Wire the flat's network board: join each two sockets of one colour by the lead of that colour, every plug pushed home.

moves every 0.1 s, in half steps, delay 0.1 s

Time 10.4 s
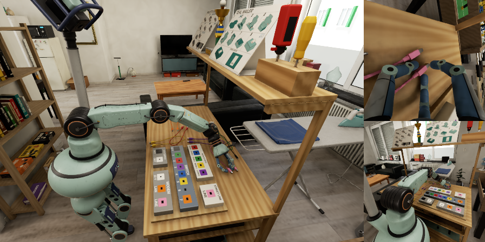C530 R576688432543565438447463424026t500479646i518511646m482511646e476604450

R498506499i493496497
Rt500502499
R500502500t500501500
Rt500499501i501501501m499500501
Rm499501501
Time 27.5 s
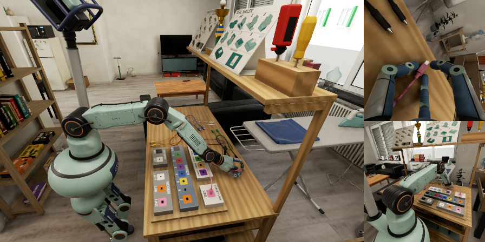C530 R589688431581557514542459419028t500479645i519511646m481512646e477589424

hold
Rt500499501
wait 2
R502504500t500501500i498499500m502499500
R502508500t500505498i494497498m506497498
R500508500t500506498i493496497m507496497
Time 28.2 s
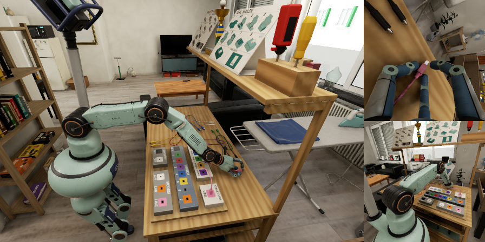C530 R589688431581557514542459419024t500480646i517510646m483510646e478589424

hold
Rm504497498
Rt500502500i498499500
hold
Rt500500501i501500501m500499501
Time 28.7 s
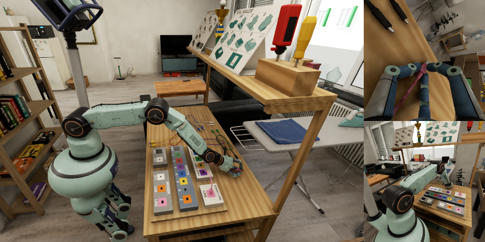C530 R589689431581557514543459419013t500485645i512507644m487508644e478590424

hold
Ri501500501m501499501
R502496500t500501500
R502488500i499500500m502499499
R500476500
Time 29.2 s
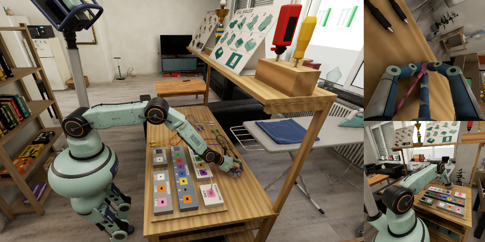C530 R589687431581557513542459419014t500485646i512507645m487508645e477589424

R498468500
R500476500i499499500
R500490500
Rm501498500
hold
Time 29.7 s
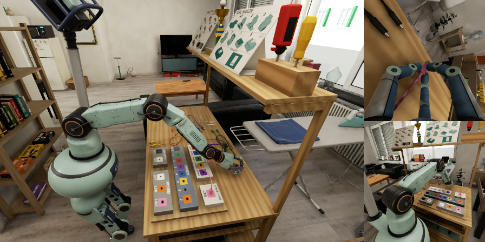C530 R589683431581558513543459419013t500485646i511506645m487508645e477585424

Rt500502500
hold
R500496500t500503499i498499499m504498498
R500478500t500505497i495497497m507496496
R498458499500500498500t500505497i495497497m507495496
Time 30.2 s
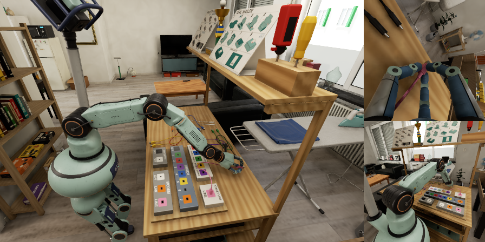C530 R589681431581557513542459419010t500486645i510505644m488508645e476583424

R493440496498498499500t500506497i494497497m508494496
R488426493496496499500t500507497i493496497m510493495
R476414487491488498500t500509496i492496496m512492493
R463412482484480500500
R448422471479476505500t500510495i491495495m513491492
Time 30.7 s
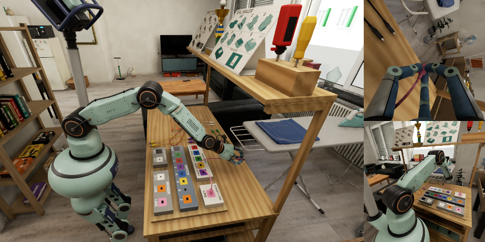C530 R584661428581557516548453426008t500487645i508505644m489508645e469565422

R436436464476474510500t500512494i489494493m515490490
R427456460474472512500t500513493i488493492m517488489
R425474460474472512500
R427486460473472515500
R427494461471472517500
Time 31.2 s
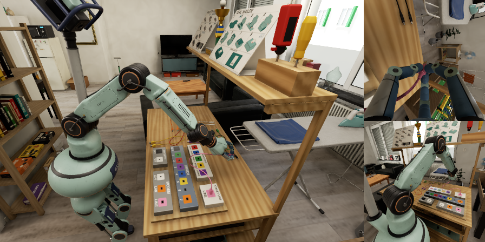C530 R565649418570569520568444454007t500488645i507505643m489507645e458547416

R429500461470472519500
R432502462470472519500
R432502462467472518500
R434502464467472518500
R434502464467472518500
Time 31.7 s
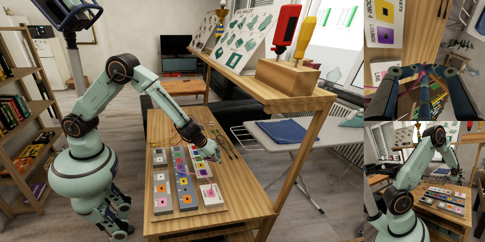C530 R547649407554583514584447490007t500488645i507505643m489507645e449539414

R434502464466470520500
R432502464464470521500
R432502462463472519500
R432502462463472519500i489493493m517487488
R429502461462470521500
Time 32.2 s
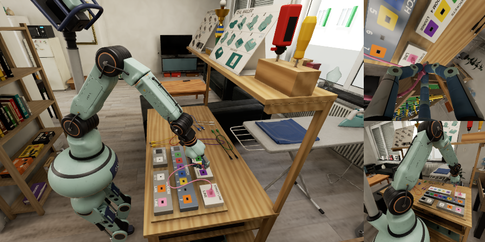C530 R528649397538593497589465528007t500488645i507504643m489507645e442532415

R425502460462470521500
R423502458464472521500
R418504455464472521500
R413504452466474520500i490494494
R413510451472478521500
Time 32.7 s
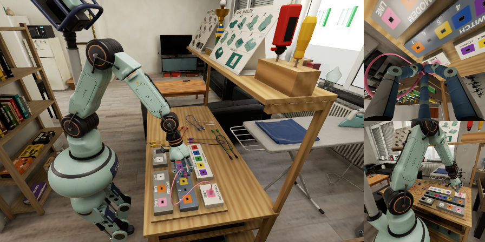C530 R504650383524593473580497560007t500488645i507504644m489507645e434526417

R413518452476484522500
R422530457486494520500
R434538462496504517500
R455544474501508514500t499511494i493495496m514488490
R471546482503506512500t499509496i496497498m511490492
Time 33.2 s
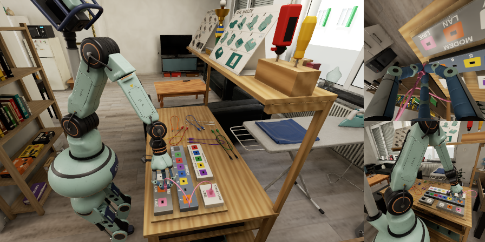C530 R487658374511594467578513562007t500488645i507504644m489507645e434527413

R486540491502502510500t499509496
R495528497501502506500
R498516499501502504500
R498508500
hold
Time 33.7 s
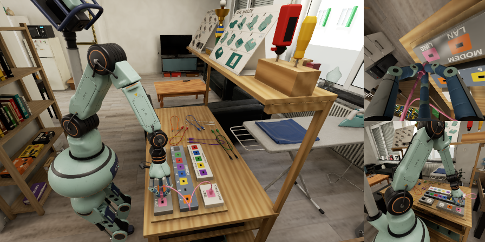C530 R485665373505595468578516561007t500487645i508504644m489507645e439531410

R500500500
hold
hold
R500502500
R500506500506504501500
R502508500515506503500t499510495i496498498m511489492
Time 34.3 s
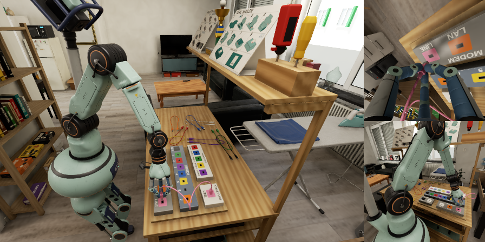C530 R484666373505595469578516560007t500487645i508504644m489507645e439531410

R503510497517508502500
R503510497516508500500
R502510500515506501500
R502510501512504499500
R502512500508504500500
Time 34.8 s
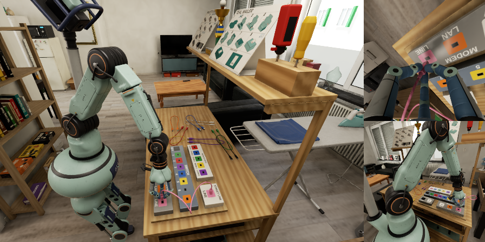C530 R485669373502598483582508557007t500487645i508504644m489507645e441533405

R502512500506502501500
R500512500t499510495i497498499
R498510500500500500500
R498508500
R500508500
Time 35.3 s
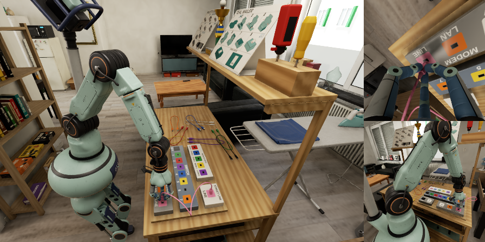C530 R485672373501599485582507556007t500487645i508504645m489507645e443535404

R500508500
R500508500
R500508500
R500506500
R500506500
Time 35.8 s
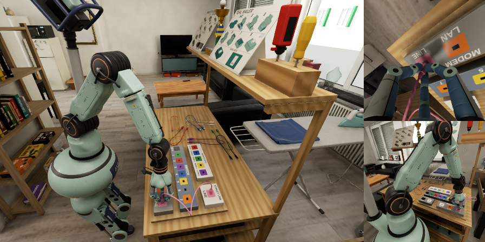C530 R485673373501599485582507556007t500487645i508504645m489507645e444536403

R500508498t499512493i495497497m513488490
Rt499513493i493496496m515487489
R500500502t499515492i492495495m517485487
R500500502t499514492
Rt499514492
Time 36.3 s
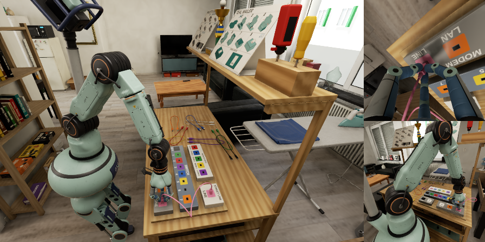C530 R485674373501599485582507556007t500488645i507504644m489507645e444537403

Rt499514492
hold
hold
R500506500t499520488i486491490m523482480
Rt499516491i490494494m519484485
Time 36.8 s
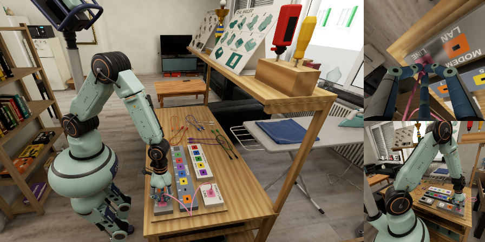C530 R485674373501599485582507556006t500488645i507504644m489507645e444537403

R500506502t499517490i489493493m521483483
R499506504t499520488i486491491m523482481
R499506506t499522486i484490488m525481477
R500506508t499522486
R500506508t499522486i485491489
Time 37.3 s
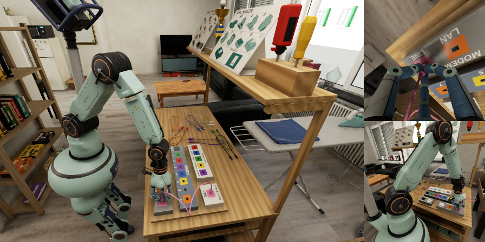C530 R485675374502599485582507556005t500488644i506504643m489507644e444537404

R500508508t499521487
Rt499521487m525481478
Rt499521487
Rt499521487i486491490
Rt499521487
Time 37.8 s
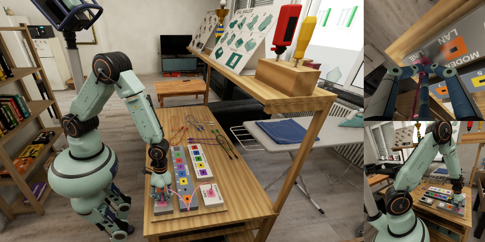C530 R485675374502599485582507556005t500488644i506503643m489507644e445537404

Rt499521487m525480478
Rt499521487
Rt499521487
R499508502t499524484i483489487m528479474
R499512502t499525483i482489486m529478473
R500514500t498525483
Rt498524484
R498514500t498524484
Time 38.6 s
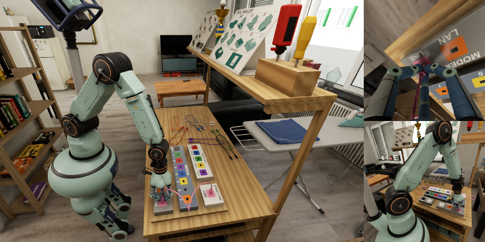C530 R485675374502599484582507556004t500489644i506504643m490507644e445537404

Rt498524484
R500514502t498524484i483489487m528478473
R500512502t498524485m528477473
R500512502t498524484m529477472
R500514502t498524484m528477473
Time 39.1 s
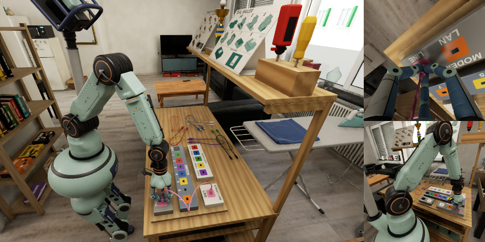C530 R485676374502599485582507556004t500489644i506504643m490507644e446538403

Rt498524484
R500514500t500522486i476486478m528483477
R500516500
hold
R502512500
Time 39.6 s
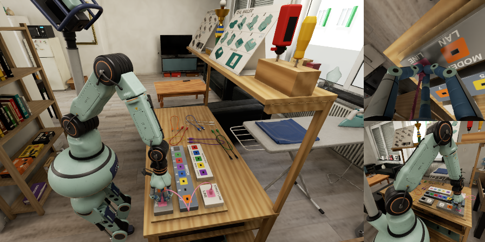C530 R484677374502599485582507556003t500489643i504503642m492509643e446538403

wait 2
R502504500t500513493i487492490m516488489
Rt500501499i499499499m502499499
R502504500t500498500i502501500m498501500
R502498500t500496500i503502500m497502500
R502488500t500494501i508505502m494502501
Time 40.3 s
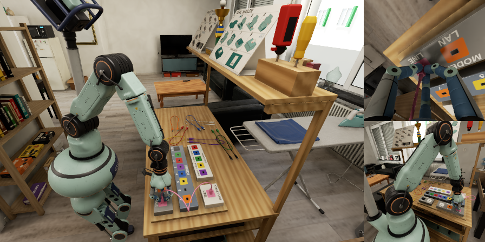C530 R485677374501599485582507556008t500486644i507505642m490511644e446538403

R500478500t500492502i511506503m491502502
R498466500t500493502i510505503m493500502
R500452500
R500440500i504502502m498500501
R500434500
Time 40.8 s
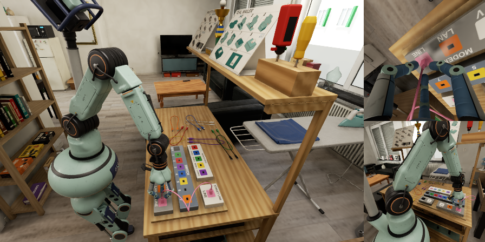C530 R485666374502599485582507556027t500477646i518511646m482511646e439532406

R500432500m499500501
R500432500
R500436500m499500500
R500442500
R500452500
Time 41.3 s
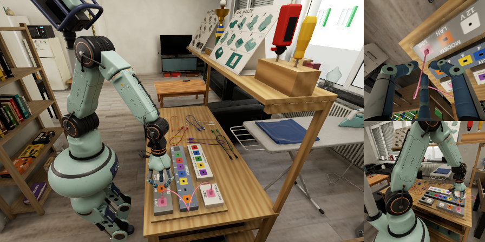C530 R485648374502599485582507556029t500477646i519511647m481511647e428524411

R500462500
R500474500
R500484500
R500492498
hold
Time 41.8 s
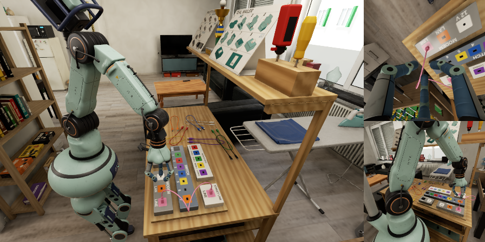C530 R485641374502599485582507556029t500477646i519511647m480512646e424522413

R500500500
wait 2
B500503500
B500507500
B500512500
B500517500
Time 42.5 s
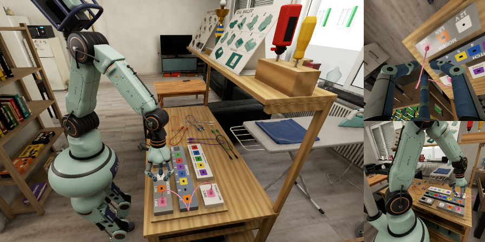C530 R484641376501599485582507556029t500477646i519511647m480512646e423522415

B500521500
B500525500
B500529500
B499532500
B499534500
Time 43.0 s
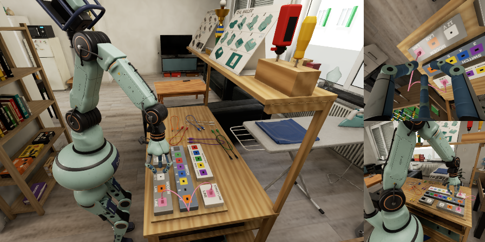C530 R482641389501599485582507556029t500477646i519511647m480512646e421522429

B500536500
B500537499
B500537499
B500536500
B500535500
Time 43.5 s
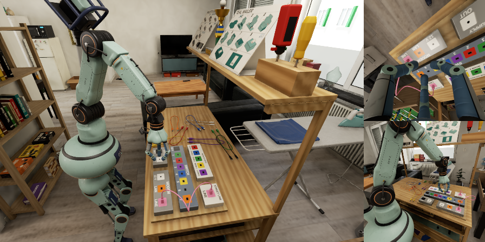C530 R479641409501599485583507556029t500477646i519511647m480512646e418522449

B499534500
B499532500
B500528500
B500525500
B500521500
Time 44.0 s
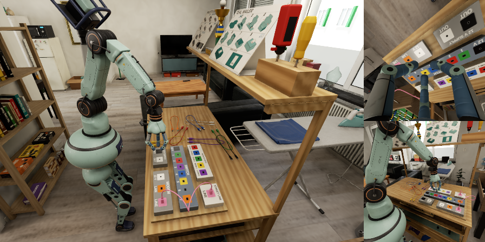C530 R476641426501599485583507556029t500477646i519511647m480512646e415522465

B500517500
B500512500
B500507500
hold
hold
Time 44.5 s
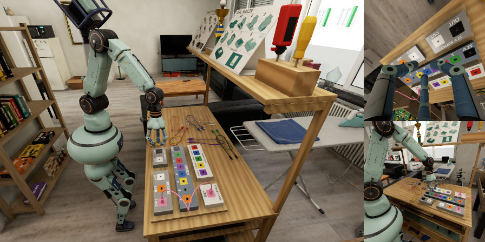C530 R475641433501599485583507556029t500477646i519511647m480512646e414522471

hold
hold
hold
R501494520500490502500
R504490542499478506500
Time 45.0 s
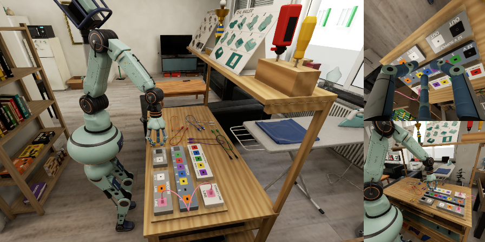C530 R475641433501599485582507557029t500477646i519511647m480512646e413521471

R506492560500466510500
R507498572501456512500
R508500578500450516500
R509500582498446519500
R508502580499444521500
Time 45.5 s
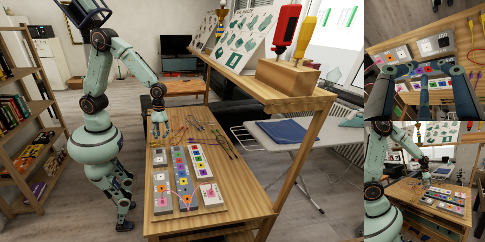C530 R476640451496599483554516583029t500477646i519511647m480511646e414521478

R508502578501444520500
R507502572501444520500
R508502570499444521500
R508504570497446521500
R508504568497446521500
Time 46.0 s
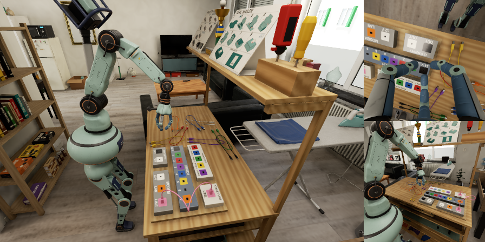C530 R478640471487596477500524597029t500477646i519511647m480512646e420523486

R506502568497444521500
R505504567497444521500
R507504566495446522500
R507504566493446522500
R508504568493446524500
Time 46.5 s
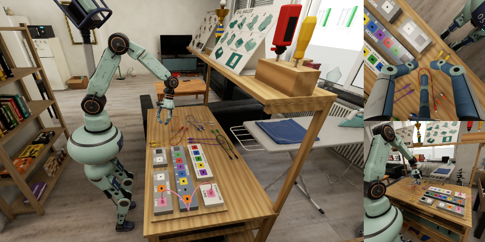C530 R480641490483591463447523582029t500477646i519511647m480512646e425528497

R506504570493446524500
R506502570493446524500
R506502570491446525500
R507504572489448523500
R506504577489448523500
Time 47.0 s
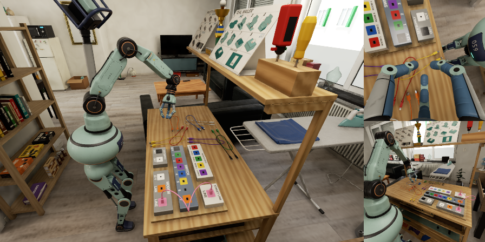C530 R481641509485584447410511542029t500477646i519511647m480512646e430535511

R506504581487448526500
R507504583487448526500
R508508588487448524500
R507510593485448524500
R509522599483450524500
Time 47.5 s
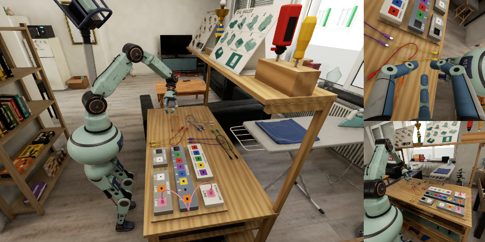C530 R483642531497574433401490494029t500477646i519511647m480512646e432546529

R509534601481454523500
R509554590481462523500
R509572576482468521500
R507584550485478516500
R506588527488486511500
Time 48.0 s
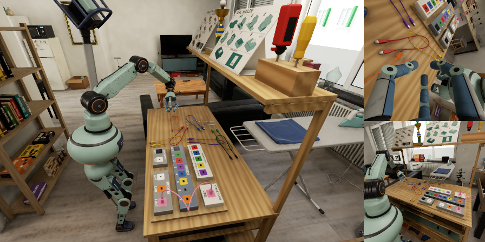C530 R486656555509561422413466463029t500477646i519511647m480511646e434572549

R505580511494494508500
R502566501
R501548498498502500500
R501534496498502500500
R501520498
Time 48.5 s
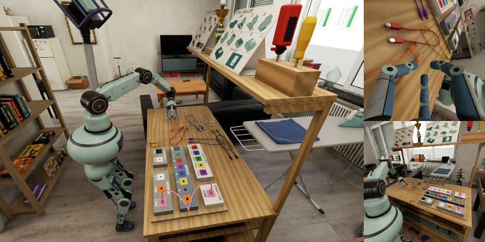C530 R486674557508557418417459463029t500477646i519511647m480511646e436587553

R502508500
hold
hold
hold
R499508486500498500500
R499516471
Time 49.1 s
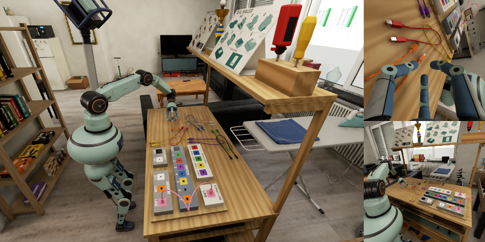C530 R486676556509557419417459463029t500477646i519511647m480511646e437587552

R500524463500498502500
R501528461500496502500
R501530461
R502528465
R502524473
